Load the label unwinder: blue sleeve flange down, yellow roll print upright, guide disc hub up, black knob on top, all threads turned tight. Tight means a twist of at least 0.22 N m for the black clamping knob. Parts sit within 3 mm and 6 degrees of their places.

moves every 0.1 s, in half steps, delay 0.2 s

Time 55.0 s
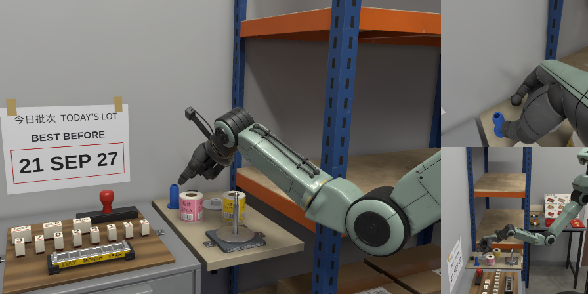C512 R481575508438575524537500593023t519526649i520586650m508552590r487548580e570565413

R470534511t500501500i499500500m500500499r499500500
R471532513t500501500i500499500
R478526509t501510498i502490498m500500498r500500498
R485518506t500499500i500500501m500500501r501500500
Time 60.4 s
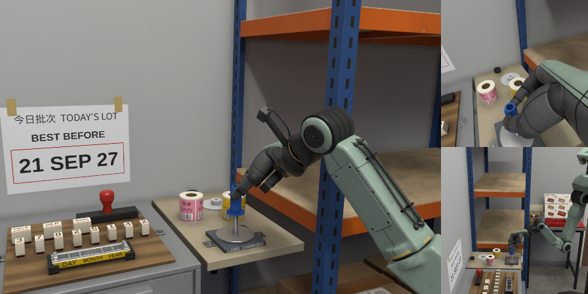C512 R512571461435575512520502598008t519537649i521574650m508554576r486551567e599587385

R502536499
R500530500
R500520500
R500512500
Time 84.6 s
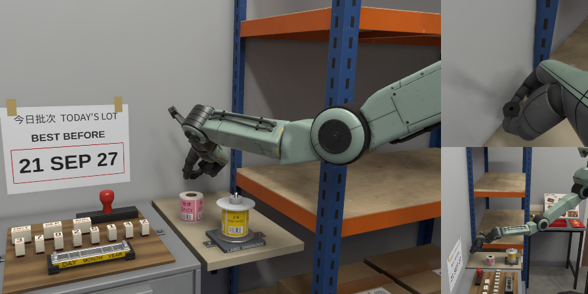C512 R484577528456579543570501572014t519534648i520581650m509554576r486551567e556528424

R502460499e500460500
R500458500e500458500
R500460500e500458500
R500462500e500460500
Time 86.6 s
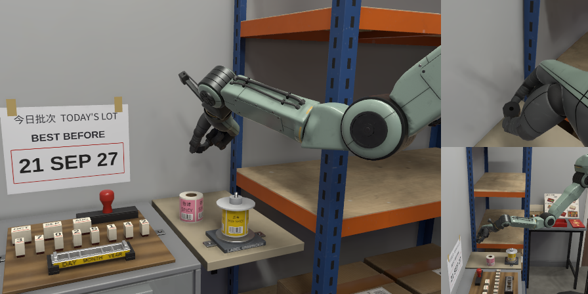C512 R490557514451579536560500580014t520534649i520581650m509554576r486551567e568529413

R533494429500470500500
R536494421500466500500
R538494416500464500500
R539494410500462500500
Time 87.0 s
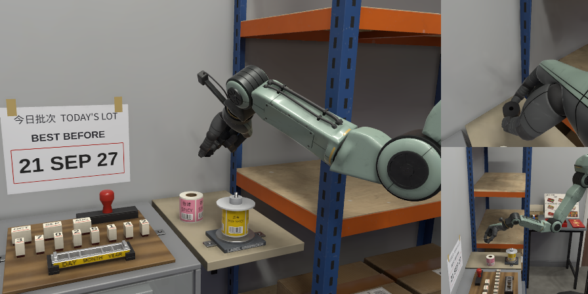C512 R496556498444579525541500591014t521534649i520581650m509554576r486552567e582542402

R541496409498462501500
R539498410498468501500
R538502416498474501500
R531508424498482501500
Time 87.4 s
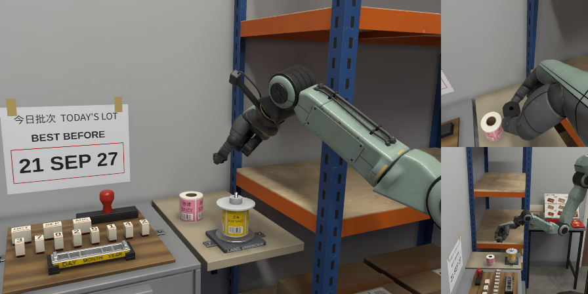C512 R505555478439579510516500599014t521534649i520581650m509554576r486552567e596551391

R526516437500490500500
R518524452t501512497
R512528467
R507526483
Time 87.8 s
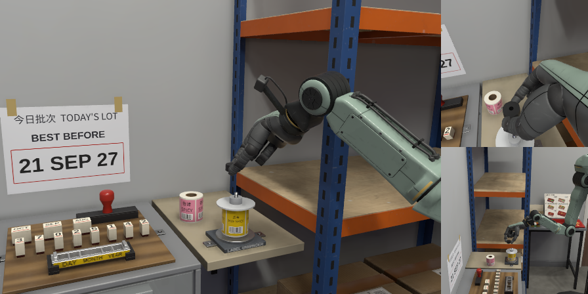C512 R511558463439579505508500600014t521534649i520581650m509554576r486552567e607554381

R503520492
R501510497
hold
hold
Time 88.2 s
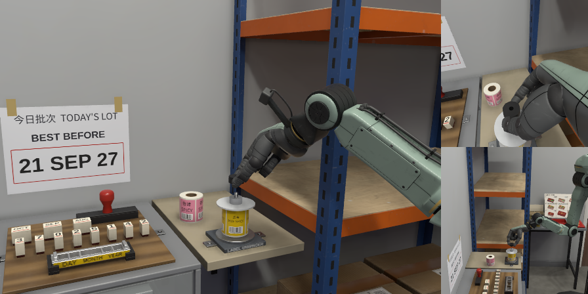C512 R512562461438579505508500600014t520534649i520581650m509554576r486552567e609555379

R500500500
R500504500
R499508498
R501510497
R501510497
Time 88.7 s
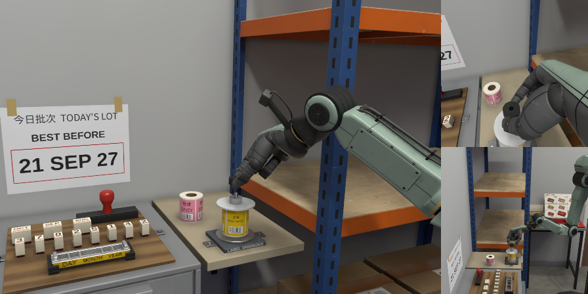C512 R512563461439579505508500600014t520534649i520581650m509554576r486552567e610555378

R500510500
R500508500
R500508500
R500508500
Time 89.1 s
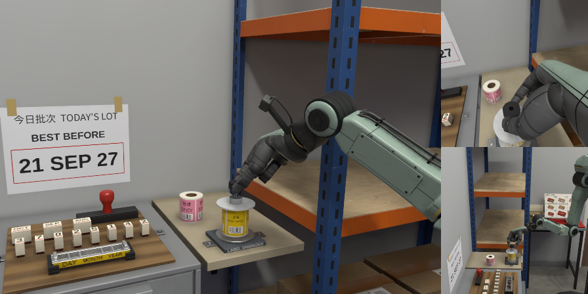C512 R512565461439579505508500600014t520534649i520581650m509554576r486552567e611555378

R500506500
R500506500
R500506500
hold
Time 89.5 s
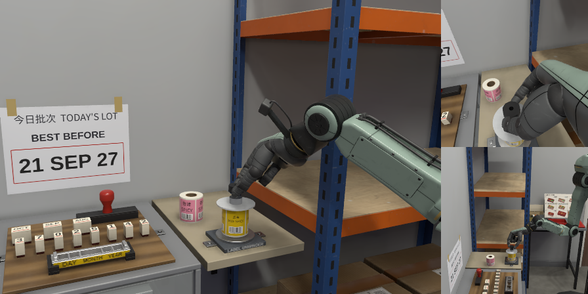C512 R512567461439579505508500600014t520534649i520581650m509554576r486552567e611555377

Rt500512497
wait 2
R498502496499524498500
R498504492499548498500
R495504491500558500500
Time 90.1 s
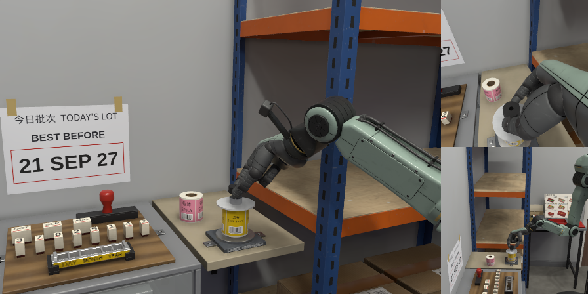C512 R512567461439579506510500600014t520534649i520580650m509554576r486552567e610555377

R495502491500564500500
R494502492500566500500
R493502495499564498500
R495502494499554498500
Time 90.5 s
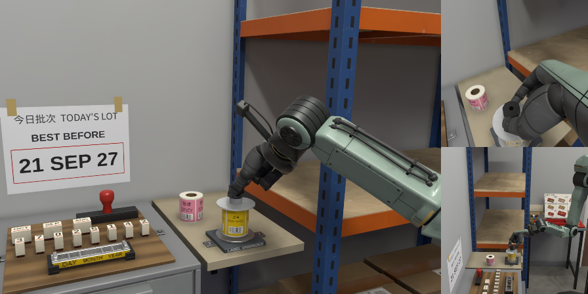C512 R512567460447578532552500585014t520534648i520581650m509554576r486552567e600553379

R496502497499530498500
hold
hold
R500502500498494496500t501507499i501493499
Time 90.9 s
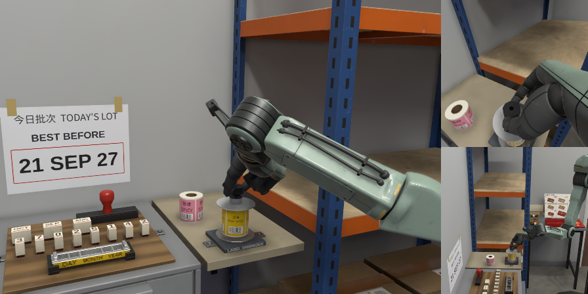C512 R511567460460579547576500565014t519534648i520581650m509554576r486552567e590550381

R500500500499488494500t500501500i500499500
R501500502500482491500t500499500i500501500
R502500504499478489500
R500500504498472487500t499499500
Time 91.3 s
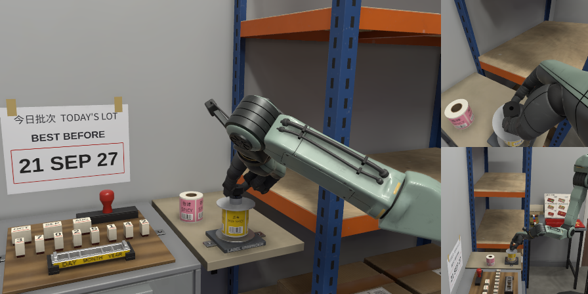C512 R511567460460580544572498569015t520533649i520582650m509554576r486552567e591551381

R500498504499468485500i500501500
R499498503499466485500t499497500i500503500
R499498503499468485500t499497499
R500498504499468485500t500497500m500499502r500499502
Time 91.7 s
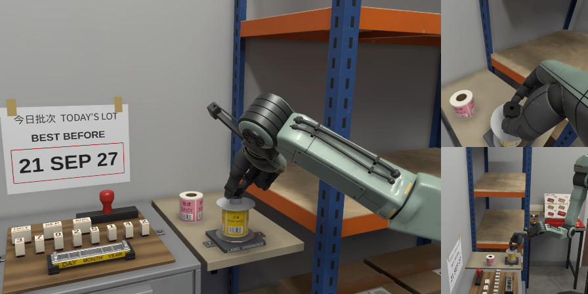C512 R511567460460585534555492583018t520531649i520583650m509554576r486552567e595552380

R499498503499466485500t500497500m500499507r500498506
R499498503499466485500m500498509r500497508
R497498504499468485500m499499508r500498508
R498496505499468485500m499500506r500499506
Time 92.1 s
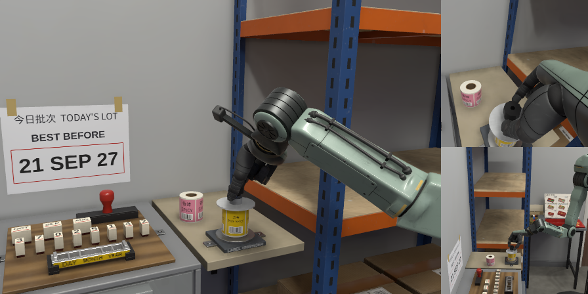C512 R511567460463590524531488594022t519527649i520586650m509552581r486550572e598553381

R499498503499468485500m500500503
R499498503499468485500m500501502
R497498504499468485500m500501502
R497498504499466485500
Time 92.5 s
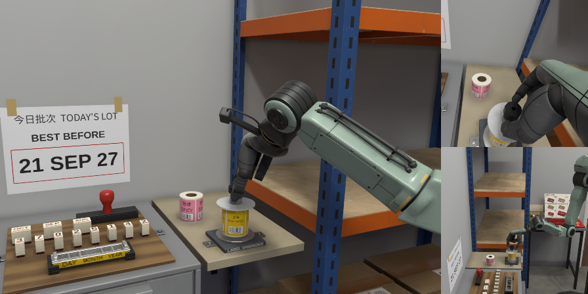C512 R511567460470594514505487599023t519527649i520586650m508551588r486548579e599553382

R497498504499466485500
R499498503499468485500r500500501
R498498501499468485500
R498498501499468485500
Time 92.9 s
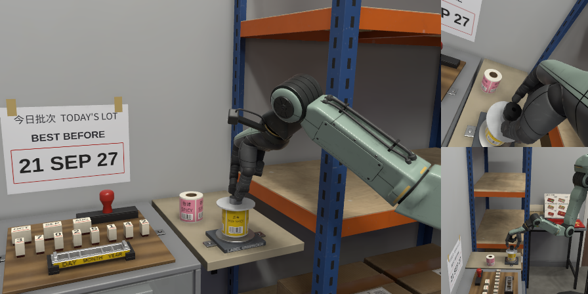C512 R511567461479598507478488597023t519527649i520586650m508552589r486548579e598552385

R496498502499468485500
R497500504497470486500
R496500502498474487500
R498498501499476489500
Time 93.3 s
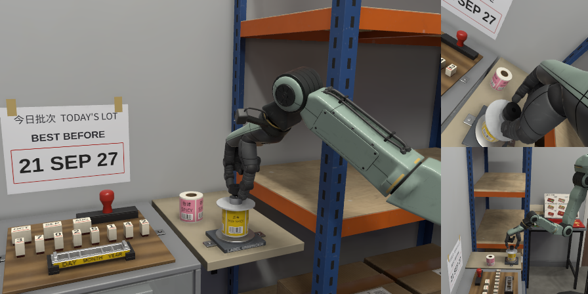C512 R510567461490599503454493588023t519527649i520586650m508552589r486548580e595551389

R498500501499478489500
R498500501498482492500
R498498501499486494500
R500498500500492496500
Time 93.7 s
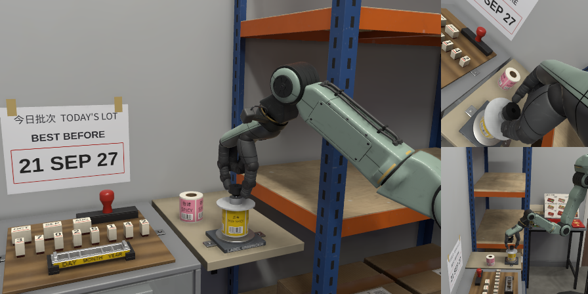C512 R510567461498600501439498579023t519527649i520586650m508552589r486548580e593549392

hold
hold
R522502495t500499500i499500500
R545504491498502501500
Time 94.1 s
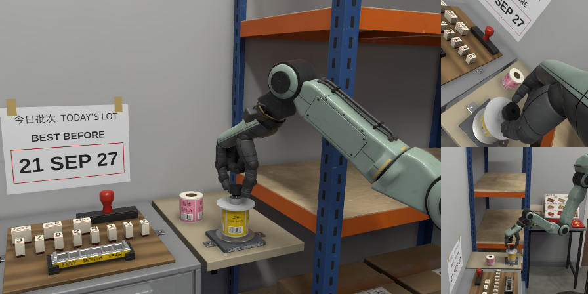C512 R510567461501600500435500576023t519527649i520586650m508552589r486548580e592549393

R546502485
R537500481
R526500471500500500500i501494499
R514502461i501493499
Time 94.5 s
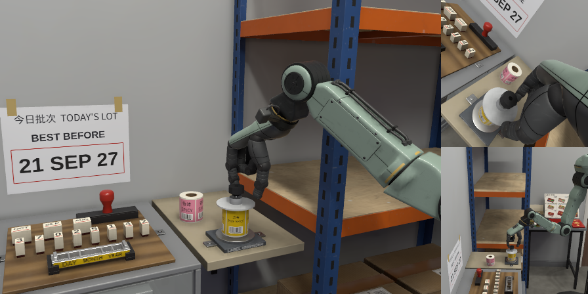C512 R518567459500600500435500576027t519526649i519592651m508552589r486548580e599552389

R499502458i501492499
R484502459i501493499
R467502470i501497500
R459502485499500498500
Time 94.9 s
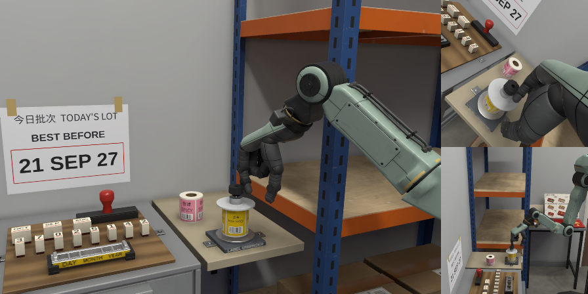C512 R521567452499600500436499577023t519526649i520584649m508552589r486548580e602553385

R459502503i500503501
R465502516i499504501
R474502529i498507501
R485500537i498509501
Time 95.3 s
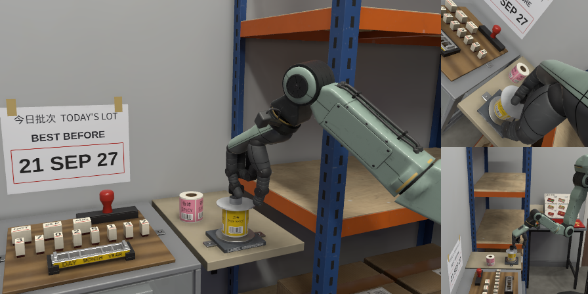C512 R513567450500600500436500577021t519526649i521579649m508552589r486548580e597552387

R500500540500502500500i498509501
R517500543i497511501
R534502536500504500500i496509500
R541502519
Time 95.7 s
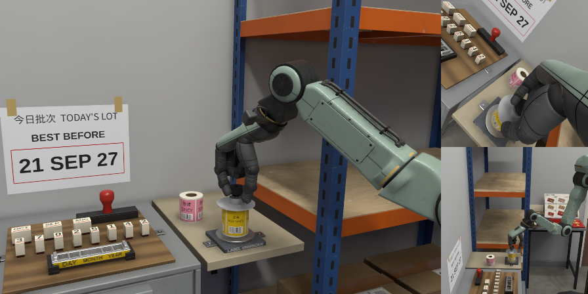C512 R510567456500600500436500576025t519526649i521587650m508552589r486548580e594550391

R539498498i499498500
R530500480i499497500
R520500469500502500500i500495500
R513502464i501492499
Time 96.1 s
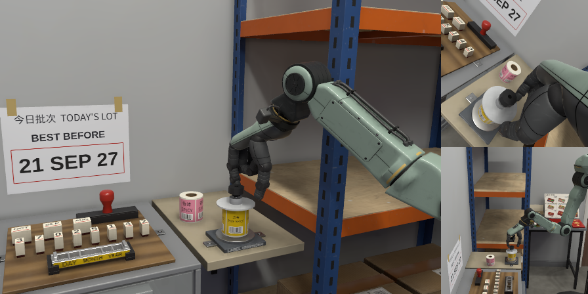C512 R519567459500600500437500578028t519526649i518593650m508552589r486548580e599552389

R498502461i501489499
R482502460i501490499
R466502468500498500500
R461502484i500499500
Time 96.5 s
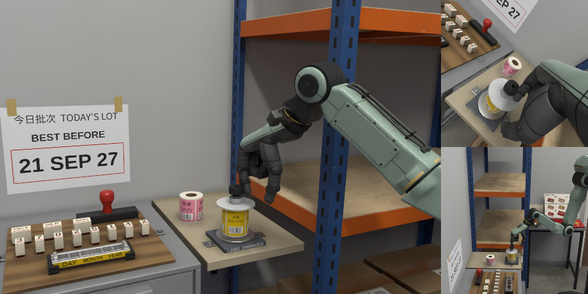C512 R521567452499600500438500579024t519526649i520585650m508552589r486548580e601553385

R462502506499500498500i500501500
R468502521i499503500
R477500530i499506501
R485500537i498510502
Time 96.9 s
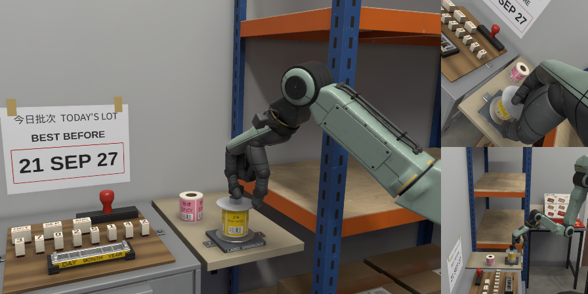C512 R513567450500600500438500579021t519526649i521579649m508552589r486548580e596551387

R501500542i498510502
R520500544i497512501
R535502534i497507500
R541502515i498501500
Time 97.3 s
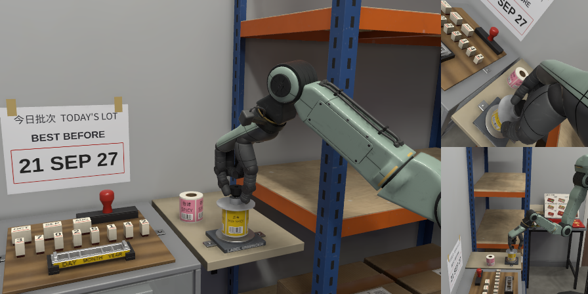C512 R510567456500600500437500578025t519526649i520589651m508553589r486548580e594550391

R537500493i499498500
R530500480i500495500
R522500473i501494499
R514500466i501491499
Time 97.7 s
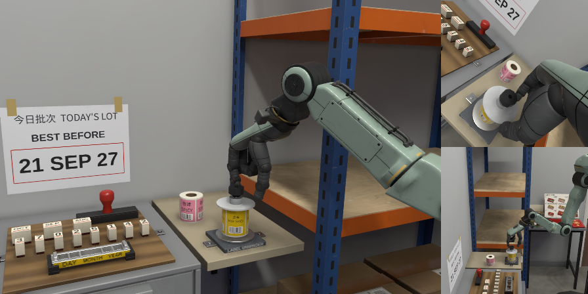C512 R518567459500600500438500579029t519526649i518594651m508553589r486548580e599552389

R500500460i501490499
R484500461i501492499
R469502471i501495499
R461502486i500499500
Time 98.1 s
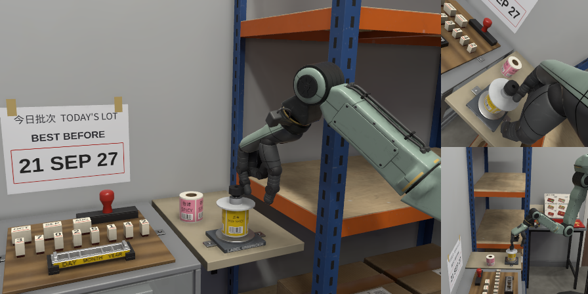C512 R521567452500600500439500579024t519526649i520585650m508552589r486548580e601553385

R462502504i500503501
R467502519i499504501
R477500530i499506501
R486500539i498508501
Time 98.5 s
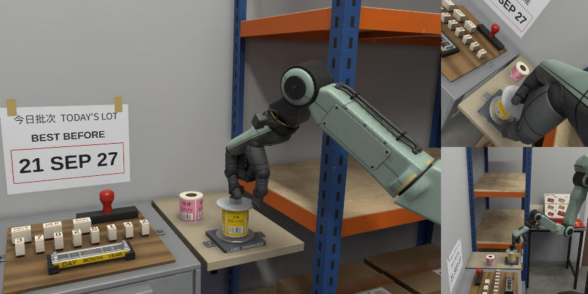C512 R513568450500600500438500579021t519526649i521580649m508552589r486548580e596552386

R501502542i498509501
R516500541i497510501
R522500529i497507500
Ri498501500
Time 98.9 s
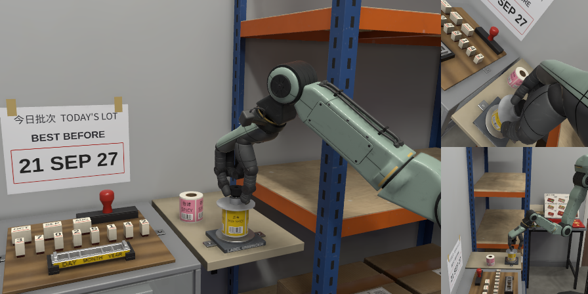C512 R510568456500600500437501578025t519526649i521588650m508553589r486548580e594550390

R502500499i499499500
Ri500496500
Ri501494499
Ri501494499
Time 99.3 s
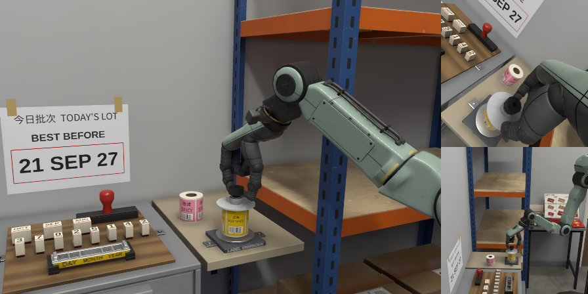C512 R512568459500600500438500579027t519526649i519592650m508552589r486548580e594550391

R510500502i501494499
R524500503i501494499
R533500499
R538500487i500492499
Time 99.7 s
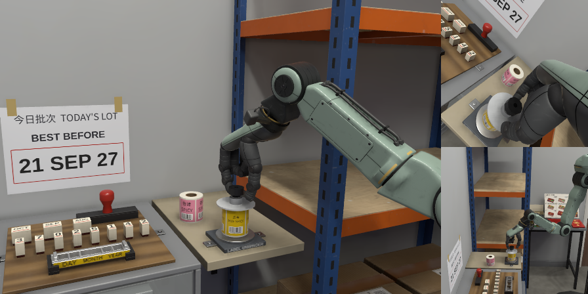C512 R513568459500600500438500579027t519526649i519590650m508552589r486548580e595550391

R535500476500500500500i501490499
R522500464i501488499
R506500459
R490502458i501491499
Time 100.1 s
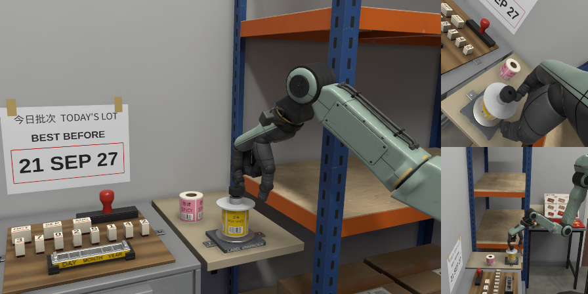C512 R520568457500600500439500579026t519526649i519590650m508552589r486548580e600553387

R475502468
R468502481i500501501
R466502495i499505501
R467502510i499506501
